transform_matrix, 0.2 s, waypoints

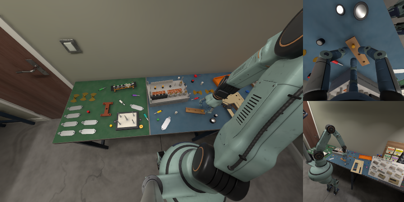R 314 -202 72, -1 1 -100, -30 95 1, 28, tips 0 -22 147, 19 11 147, -19 11 147. Base. Head -5 60. Camera 35 204 713, 50 -4 -87, -9 -100 0
matrix: -0.952 -0.305 -0.008 0.314 -0.305 0.952 0.006 -0.202 0.006 0.008 -1.000 0.072; gripper: 0.028; thumb: 0.000 -0.022 0.147; index: 0.019 0.011 0.147; middle: -0.019 0.011 0.147
base: 0.000 0.000 0.000
head: -0.087 1.049

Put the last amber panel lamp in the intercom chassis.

matrix: -0.952 -0.305 -0.009 0.314 -0.305 0.952 0.002 -0.201 0.008 0.004 -1.000 0.069
base: -0.001 0.000 0.000
head: -0.090 1.046
